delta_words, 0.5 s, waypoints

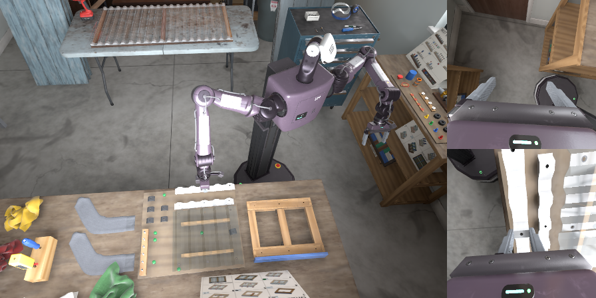R -80 1318 669, 0 100 0, 10 0 -100, 31. L 879 1205 909, 6 93 -37, -99 0 -15, 110. Base. Camera 1404, 1 82 58, 100 -2 0

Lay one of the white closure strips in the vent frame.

R right 184 up 16 near 19 tipaway 0 close 31 L right 1 tipaway 0 B500500500
